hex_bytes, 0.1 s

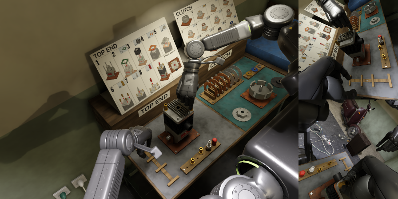R 101 705 628, 1 100 1, -32 1 -95, 0, tips 15 37 124, 17 59 126, 7 44 65, -10 41 58, -21 40 52. L -81 695 421, 0 100 0, -37 0 -93, 13, tips 15 -27 124, 15 -67 126, 7 -43 74, -10 -40 66, -21 -39 60. Base. Camera 1787, -7 72 69, 100 10 0

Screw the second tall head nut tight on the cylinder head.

80480A7FD7E7809A3AFFF80080080080080080080080D7FC80180B7E88008008008067FF7FE800800800DE8800800800800800800800800800800800800800800800800800800
